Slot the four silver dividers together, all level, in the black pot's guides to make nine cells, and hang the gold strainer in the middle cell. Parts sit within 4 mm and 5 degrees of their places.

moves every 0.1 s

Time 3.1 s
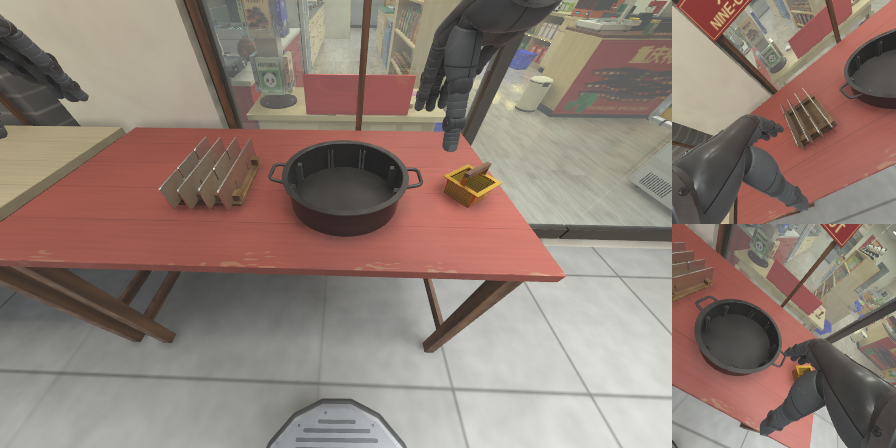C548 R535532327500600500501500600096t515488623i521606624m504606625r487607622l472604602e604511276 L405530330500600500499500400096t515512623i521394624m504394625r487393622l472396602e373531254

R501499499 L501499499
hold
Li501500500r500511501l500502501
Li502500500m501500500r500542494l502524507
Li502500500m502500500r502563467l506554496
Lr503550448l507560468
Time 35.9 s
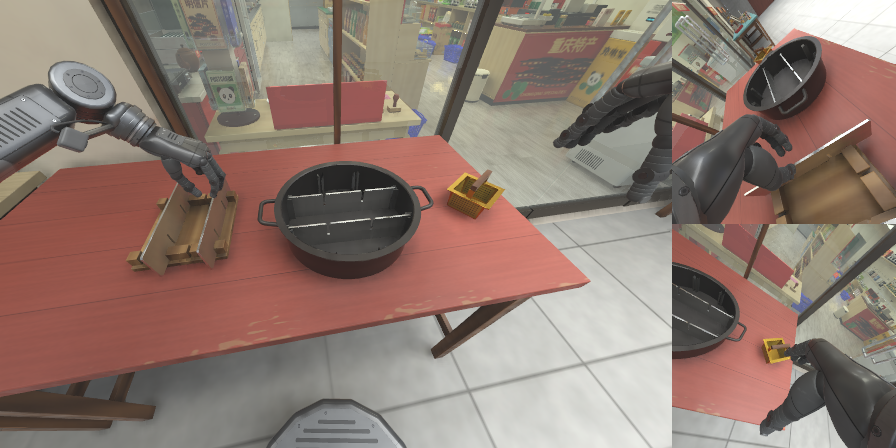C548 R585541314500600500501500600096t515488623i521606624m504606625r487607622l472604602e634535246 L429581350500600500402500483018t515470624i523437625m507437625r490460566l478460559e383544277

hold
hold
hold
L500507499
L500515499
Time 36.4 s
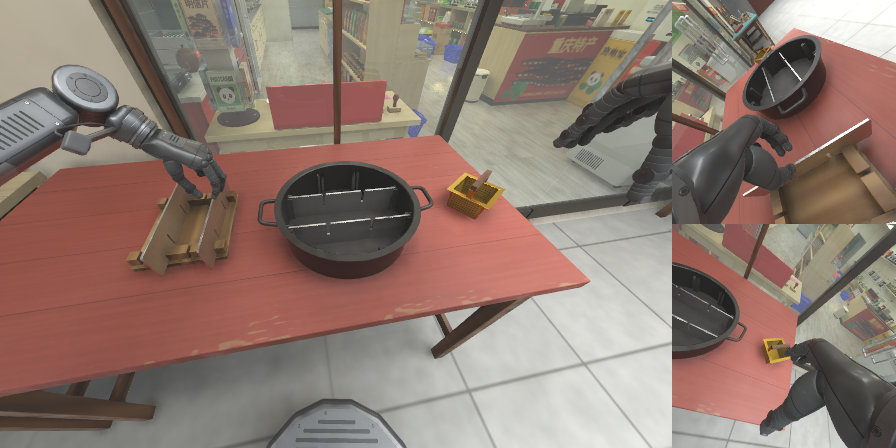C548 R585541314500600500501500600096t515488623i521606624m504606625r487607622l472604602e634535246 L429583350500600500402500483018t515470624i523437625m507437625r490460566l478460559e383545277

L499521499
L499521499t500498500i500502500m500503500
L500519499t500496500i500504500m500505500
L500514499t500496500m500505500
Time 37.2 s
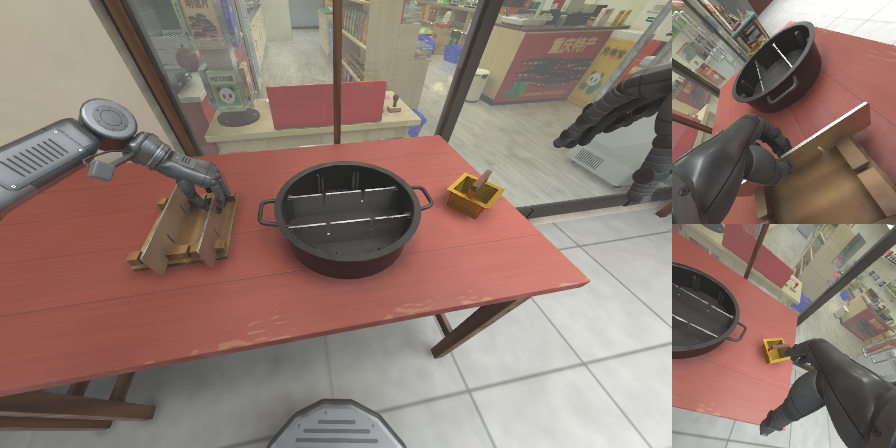C548 R585541314500600500501500600096t515488623i521606624m504606625r487607622l472604602e634535246 L429594350500600500402500483003t515463624i523444625m507446626r490460566l478460559e382550276

Lt500501500i500505500m499501499
Li500505500
Lt501495498i500501499m500504498r500500499
Lt501488497i499501498m500506498r500500497l500500499
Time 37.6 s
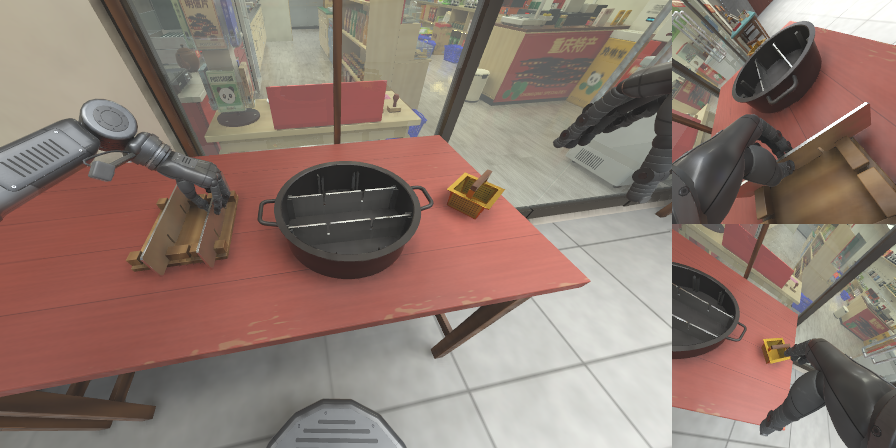C548 R585541314500600500501500600096t515488623i521606624m504606625r487607622l472604602e634535246 L429594350500600500402500483001t515464624i524447625m506448625r490460566l478460559e382550276

Lt502484495i499503498m500507497l501500497
L500494499m499507497r500500497
L500485499t501487496r500500497l501499498
L500474499i499505498m499508496r500500497l500500498e502489502
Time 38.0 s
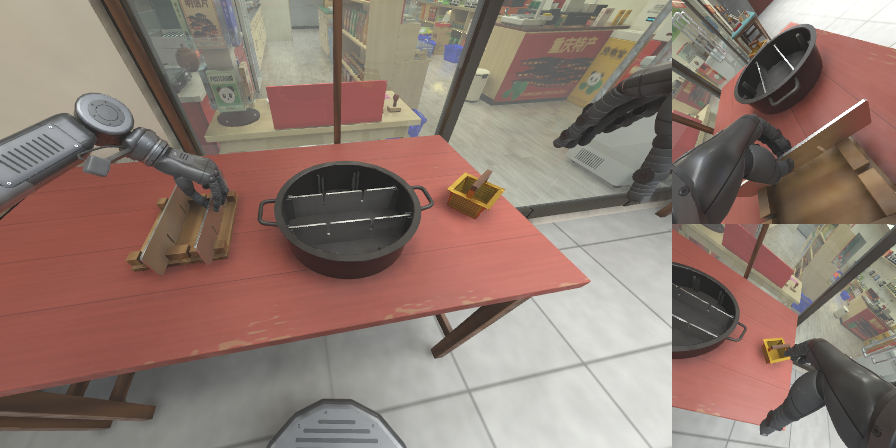C548 R585541314500600500501500600096t515488623i521606624m504606625r487607622l472604602e634535246 L429590350500600500402500483000t515462624i524447625m506447626r490460562l479460556e382549276

L500465498t501488496r500500497l500500498e503483502
L501456499
L503449499r500499497l500499498
L514453499
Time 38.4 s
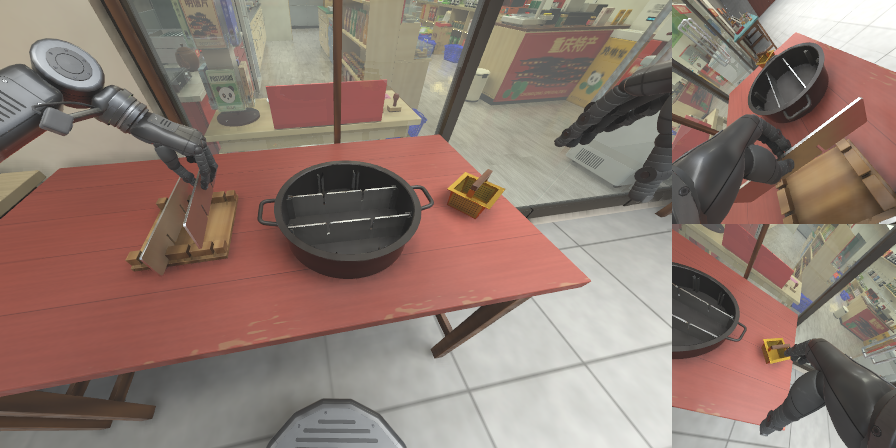C548 R585540314500600500501500600096t515488623i521606624m504606625r487607622l472604602e634535246 L430572350500600500402500482000t515462624i524447625m506448625r491459559l479459553e384542277

L531463500500501500500
L546477500m499508496r499499498l500499498e517486514
L553490500e518489515
L555497500e519494516
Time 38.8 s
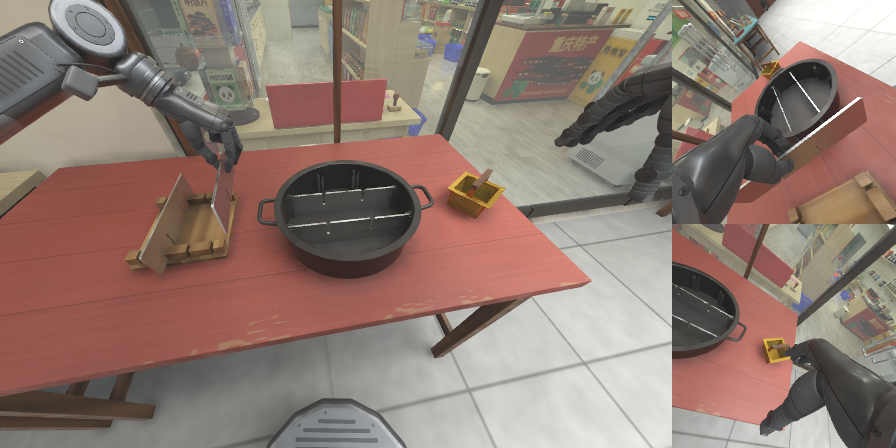C548 R585540314500600500501500600096t515488623i521606624m504606625r487607622l472604602e634535246 L449564350500600500401499484000t515462624i524447625m506448625r490458556l478458551e390536282

L555499500i499504498r500498499e521496517
L554499500501501499500e524493518
L555498500
L555498500500501500500
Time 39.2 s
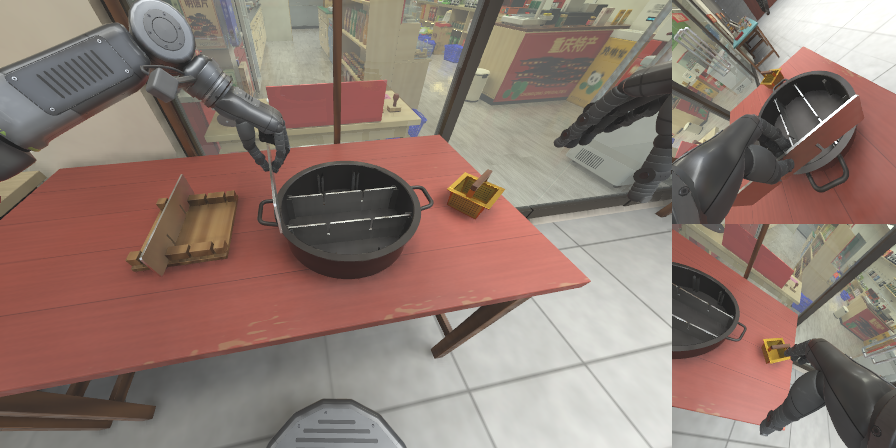C548 R585541314500600500501500600096t515488623i521606624m504606625r487607622l472604602e634535246 L472565351500600500401500485000t515462624i524446625m506448625r490457556l478458551e400534290

L555498500
L554498500e535492517
L555498499e536493515
L554499499501501499500e537496514
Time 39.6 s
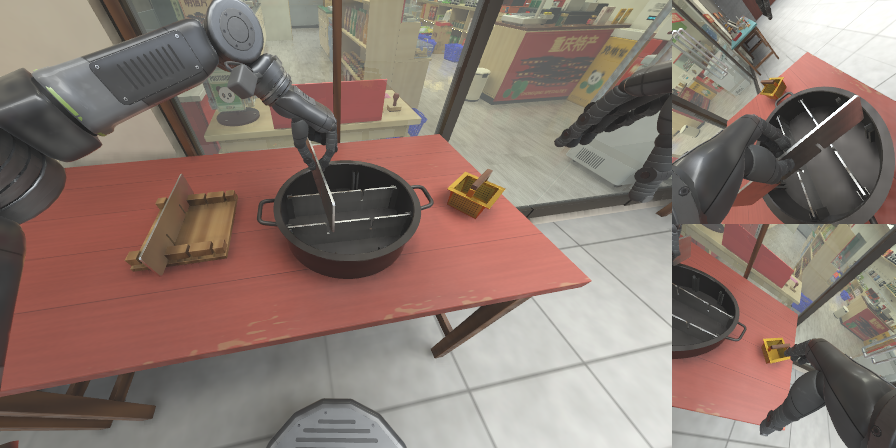C548 R585540314500600500501500600096t515488623i521606624m504606625r487607622l472604602e634535246 L496564351499600499401499485000t515462624i524446625m506448625r490457556l478458551e415531297

L552500500e539498513
L546502501e538498511
L538504500e532500508
L528507499e524502506
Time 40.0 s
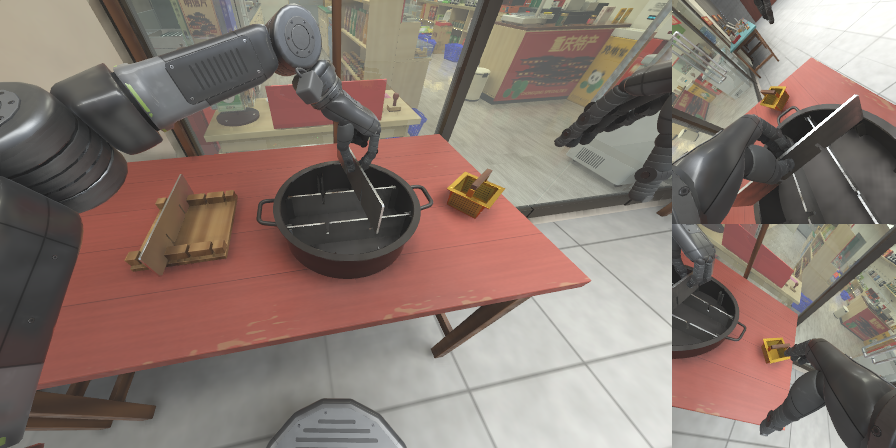C548 R585541314500600500501500600096t515488623i521606624m504606625r487607622l472604602e633535246 L514567351500600500401500486000t515462624i524446625m506448625r490457556l478458551e429530302

L518509499
L509508499
L502503499
hold
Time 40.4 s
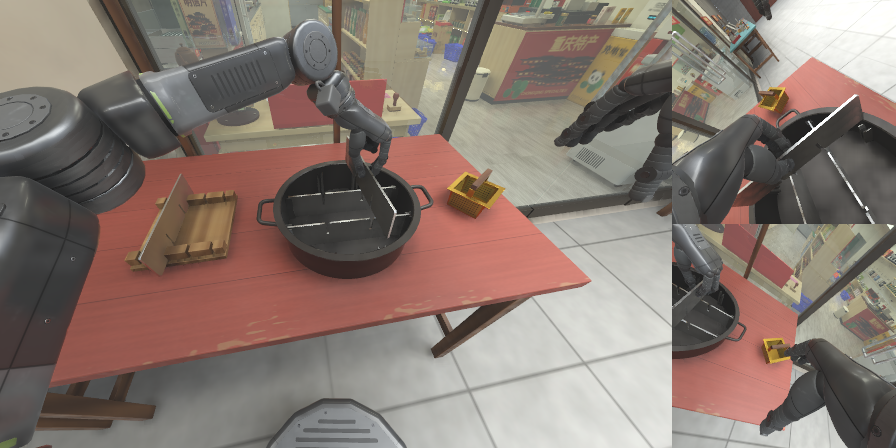C548 R584540314500600500501500600096t515488623i521606624m504606625r487607622l472604602e633535246 L518569351500600500401500486000t515462624i524446625m506448625r490457556l478458551e433531303

hold
hold
Lt500488496i499504499m500509496
hold
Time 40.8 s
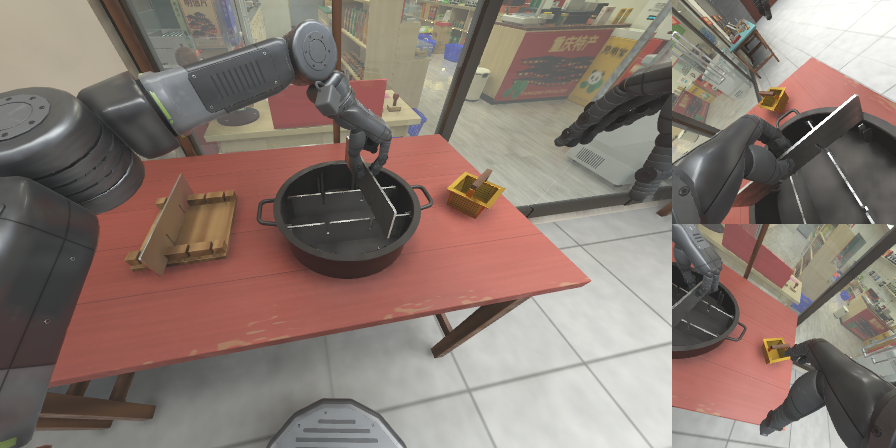C548 R585540314500600500501500600096t515488623i521606624m504606625r487607622l472604602e633535246 L518569351500600500401500486000t515462624i524446625m506448625r490457556l478458551e433532303

hold
L498499498
hold
hold
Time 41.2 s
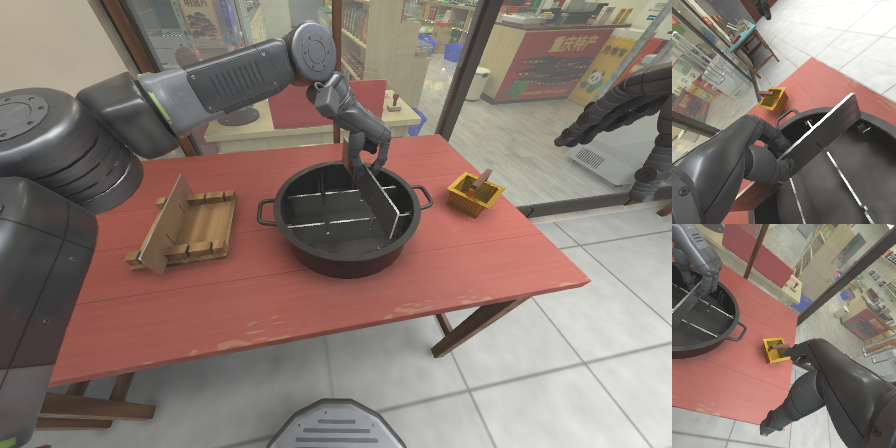C548 R585540314500600500501500600096t515488623i521606624m504606625r487607622l472604602e633535246 L518570351500600500401500486000t516462625i524446625m508449626r490457556l478458551e433532303

hold
L499498499500503499500
L499498499500506499500
L499499499501508498500
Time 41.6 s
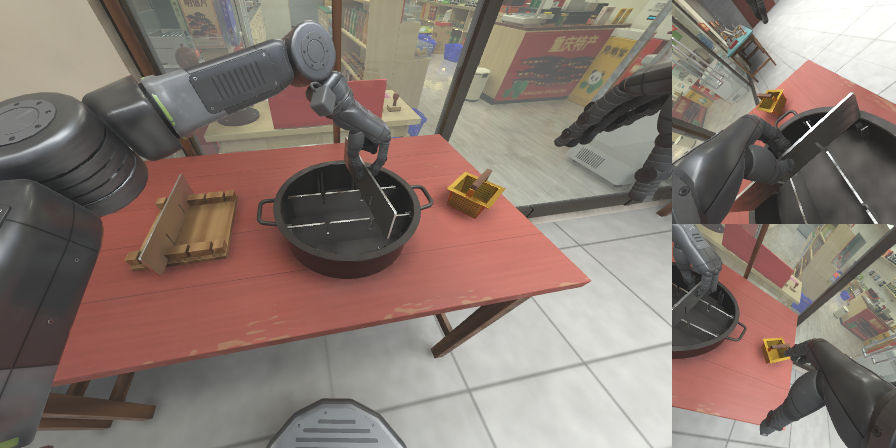C548 R585540314500600500501500600096t515488623i521606624m504606625r487607622l472604602e633535246 L518570351501600500400501492000t516462625i524446625m508449626r490457556l478458551e433533303

L499499499501508498500
L498498499501507498500t499488496m498509495
L498499498500507498500
hold
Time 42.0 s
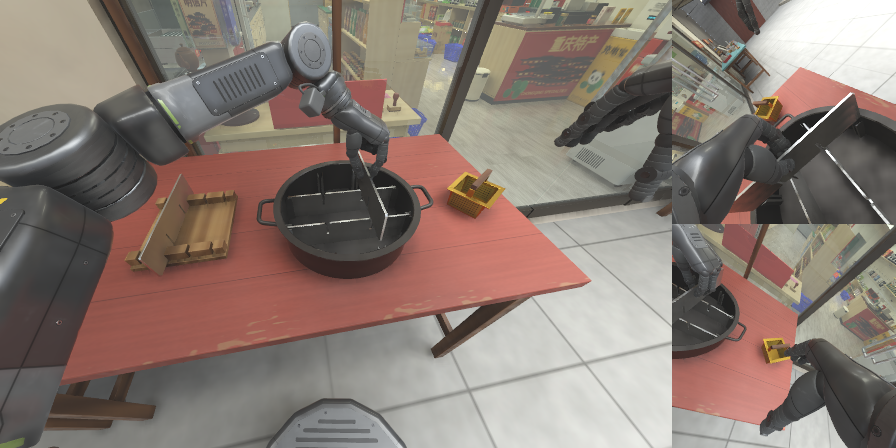C548 R585540314500600500501500600096t515488623i521606624m504606625r487607622l472604602e633535246 L517570351504600501400504502000t516462625i524446625m508449625r490457556l478458551e434535304

L499498499
hold
hold
hold
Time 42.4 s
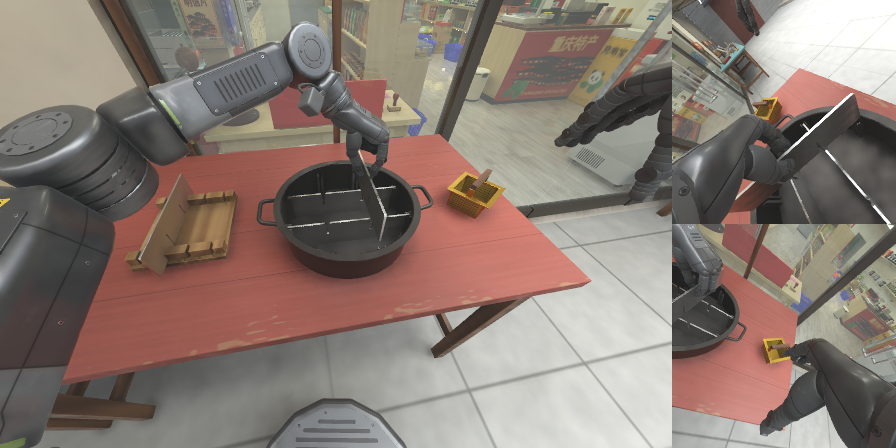C548 R585540314500600500501500600096t515488623i521606624m504606625r487607622l472604602e633535246 L518570351504600500400504502000t516462625i524446625m508449625r490457556l478458551e434536304

L500504499500501500500
L502509499500501501500
L503511499500501501500
L503508499
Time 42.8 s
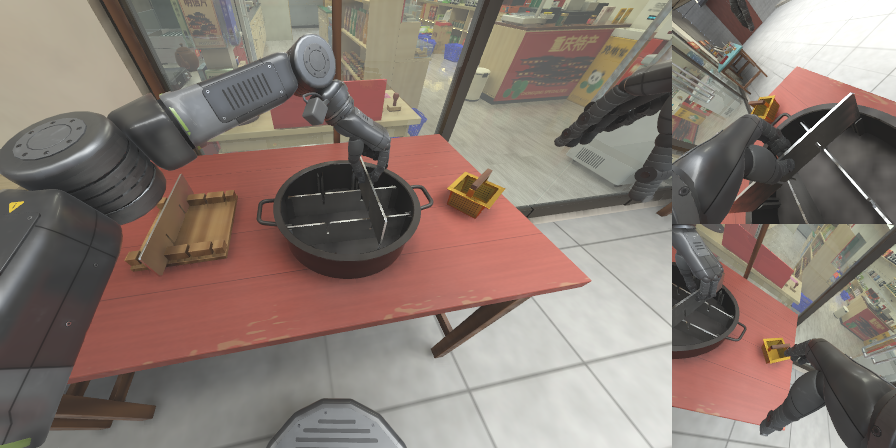C548 R585540314500600500501500600096t515488623i521606624m504606625r487607622l472604602e633535246 L519574351503600500400503503000t516462625i524446625m508449625r490457556l478458551e435537304

L504507499
L505507499
L504507500
L501506500t498487495i500503499m498509494
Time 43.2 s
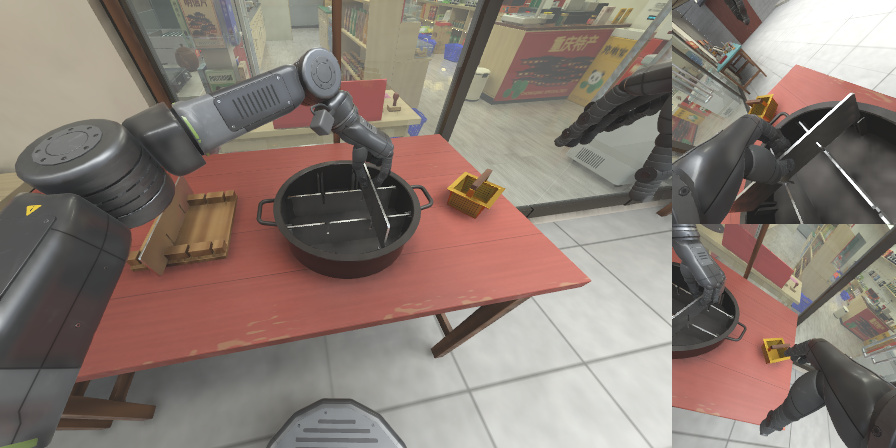C548 R585540314500600500501500600096t515488623i521606624m504606625r487607622l472604602e633535246 L521577351503600500400503503000t516462625i524446625m508449625r490457556l478458551e437539305

L499506499e500501500
L499505499
L499502499
hold
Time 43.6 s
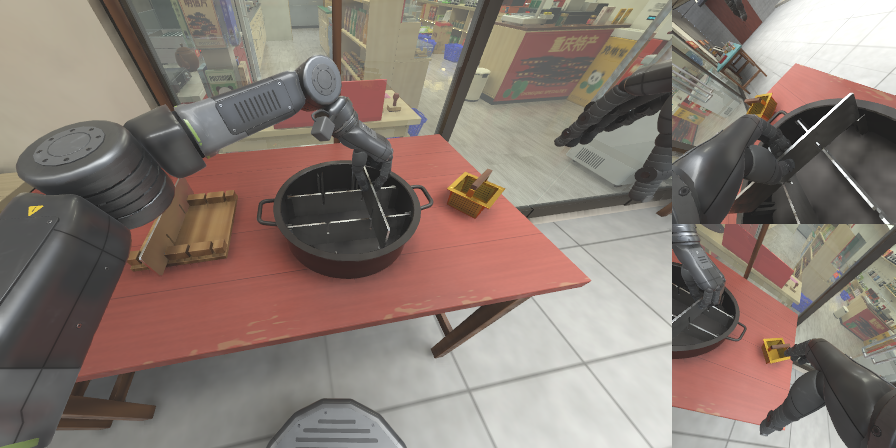C548 R585540314500600500501500600096t515488623i521606624m504606625r487607622l472604602e633535246 L521579351503600500400503503000t515462624i524446625m507450625r490457556l478458551e437540305

hold
hold
L499501499t500479491i498507497m498512492r500500501
L499503499t502468485i497512495m497517489
L499508499t503467483i497513494m498518488
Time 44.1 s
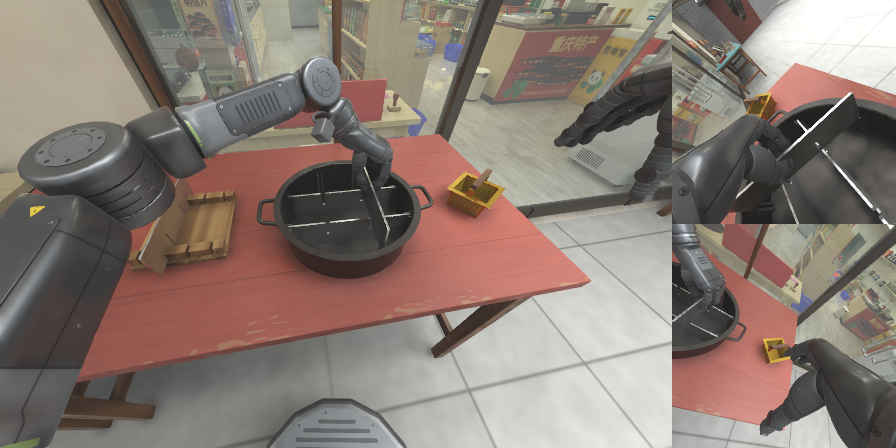C548 R585540314500600500501500600096t515488623i521606624m504606625r487607622l472604602e633535246 L521580351503600500400503503000t515461624i524446625m505449624r490457556l478458551e437540305

L498512499t503468484
L498517498r500500499
L499520499
L501519499
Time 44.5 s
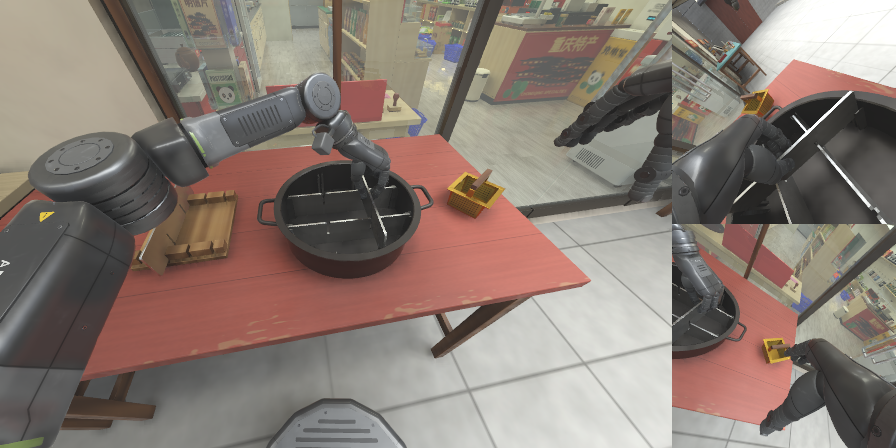C548 R585540314500600500501500600096t515488623i521606624m504606625r487607622l472604602e634535246 L521585352504600500400503503000t516462624i525447625m506450624r490457556l478458551e436543306

L501520498500501500500
L500523498
L499520499e499508500
L498518500
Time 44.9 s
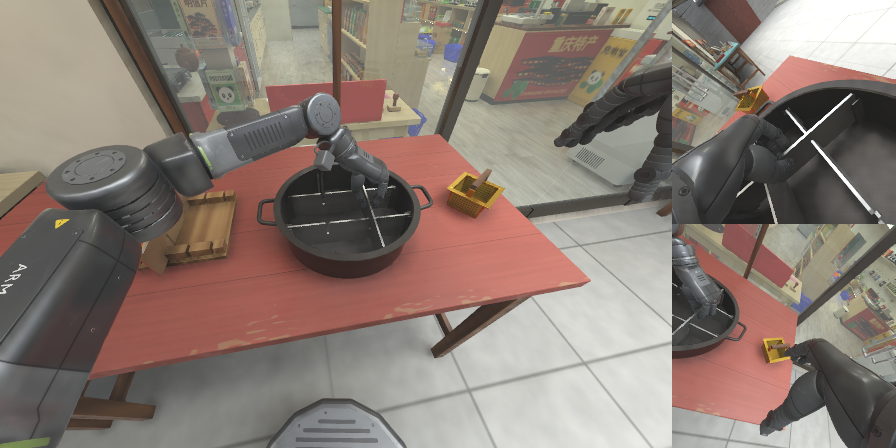C548 R585540314500600500501500600096t515488623i521606624m504606625r487607622l472604602e633535246 L521593352504600500400504504000t516461624i525447625m506450624r490457556l478458551e436547306

L499520500
L499514500
hold
hold
L499505499t500482493i498506498m499509495
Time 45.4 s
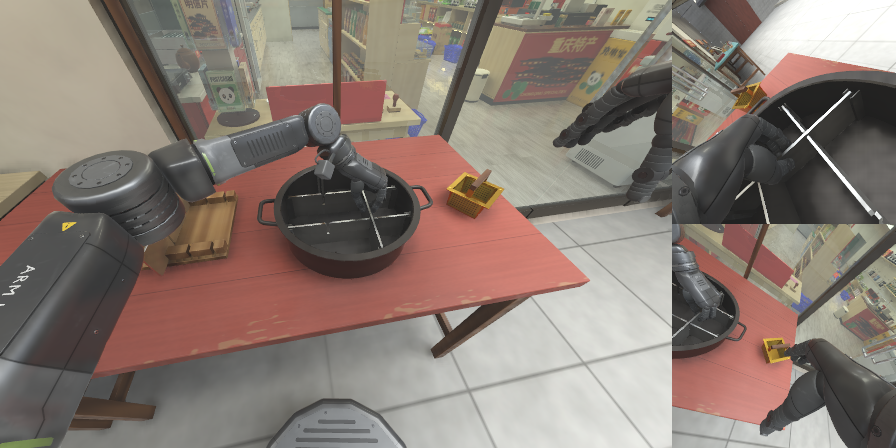C548 R585541314500600500501500600096t515488623i521606624m504606625r487607622l472604602e634535247 L521596352504600501400504504000t516461624i525447625m506450623r490457556l478458551e436549307

L499502499t501500500i500501500m500501500
L499498499t500501500i500499500m500499500
L499493499t500501500i500498500m500499500
L499482498t499501499m500498499
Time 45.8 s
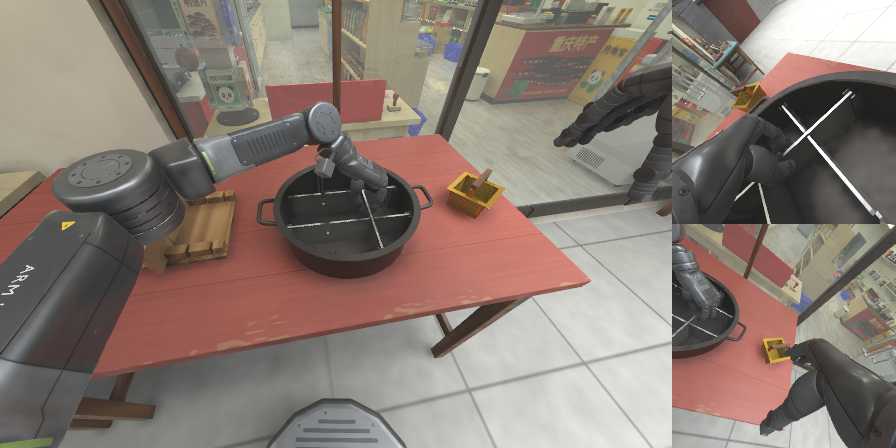C548 R585541314500600500501500600096t515488623i521606624m504606625r487607622l472604602e633535246 L521595351503600500400503504002t517464625i525445625m507449624r490457556l478458551e436548306

L498471498t499502500i500497500m500498500
L495462498t499507500i500493500m500490501r500502503l500502502e501479498
L488457498500499500500t499505500i499493500m500490501r500503504l501503503
L473460498r500502506l500502505
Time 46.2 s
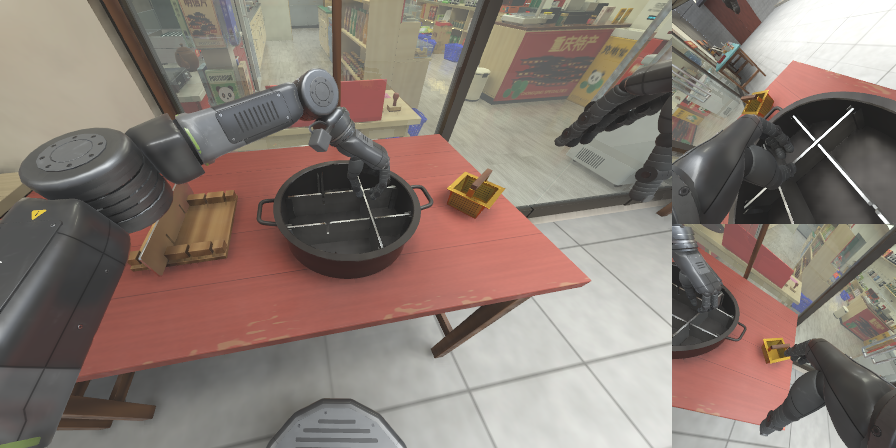C548 R584540314500600500501500600096t515488623i521606624m504606625r487607622l472604602e633535246 L519581351503600501400503504015t515469624i525439625m507440625r490459558l478460553e434540305

L459471497500498500500
L448484497500497500500l500500502e460492489
L445493496500497500500r500500502l501500502
L445498496499498501500r500500502
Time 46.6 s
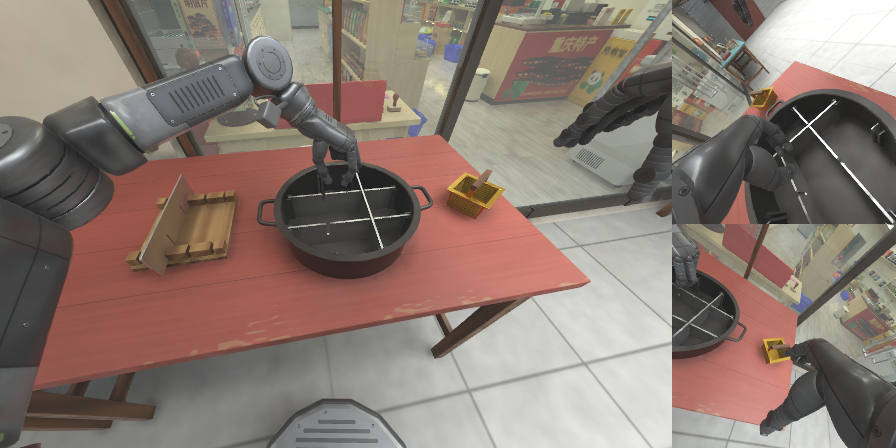C548 R584541314500600500501500600096t515488623i521606624m504606625r487607622l472604602e634535246 L500573351503600501400503500018t515470624i524437625m507437625r490460563l478461557e419537300

L444500496499497501500r500500502l501500502
L445499496500497501500r500500502l500500502e463502482
L443499496500497501500r500500502e464502480
L444499496500497500500e468504481
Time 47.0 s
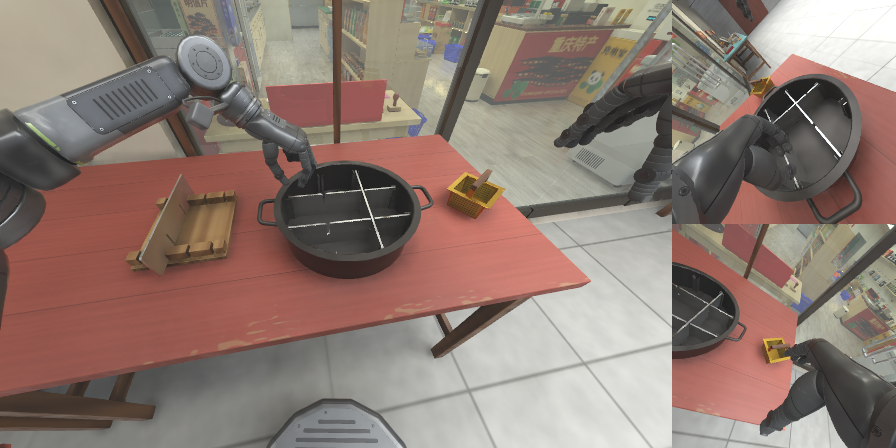C548 R585540314500600500501500600096t515488623i521606624m504606625r487607622l472604602e634535246 L477573349502600501400502496018t515470624i524437625m507437625r490460565l479461559e403539293

L444500496499496500500e469504478
L444499496499496501500
L444499496500497501500
L444499496500497501500
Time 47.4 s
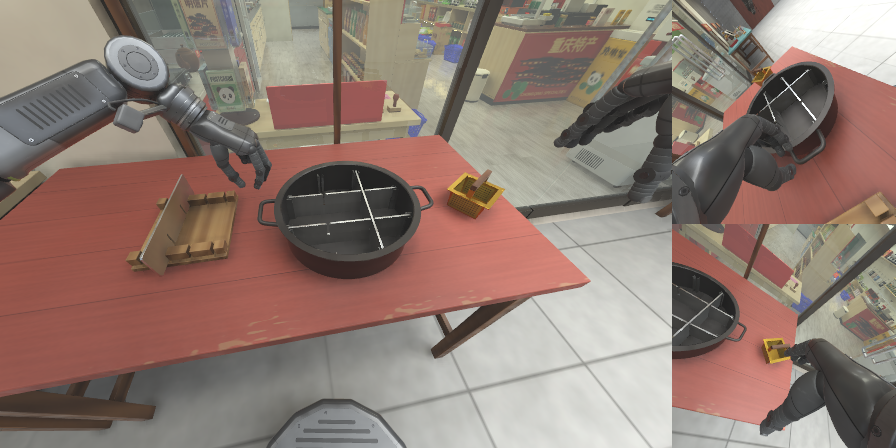C548 R585541314500600500501500600096t515488623i521606624m504606625r487607622l472604602e634535246 L454573348502600501400502491018t515470624i524437625m507437625r490460566l478461559e390541284

L444499497500497501500e480504480
L444499497499497501500e484501483
L445499496499497501500e486501484
L444499496500497501500e487503484
